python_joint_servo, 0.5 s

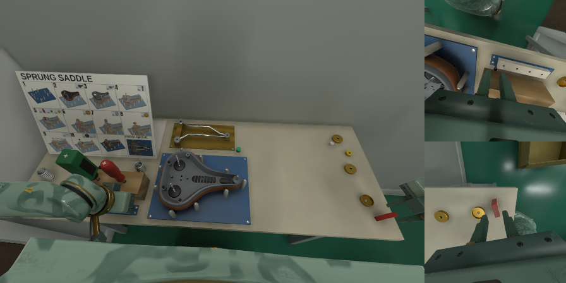R joints 85 93 -119 106 -118 61 -103, 281 -516 67, 0 0 -100, -97 -23 0, 32. L joints 53 71 -101 139 49 -80 107, 258 271 57, 22 -1 -98, -1 100 -1, 20. Torso joints 378. Base. Camera 123 4 615, 56 4 -83, 6 -100 0
right.servo_j([1.490, 1.630, -2.082, 1.854, -2.067, 1.069, -1.803])
right.gripper.move(0.032)
left.servo_j([0.917, 1.241, -1.764, 2.426, 0.857, -1.399, 1.871])
left.gripper.move(0.020)
torso.move(0.378)
base.move(0.000, 0.000, 0.000)

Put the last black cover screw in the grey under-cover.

left.servo_j([0.879, 1.211, -1.774, 2.372, 0.789, -1.358, 1.866])
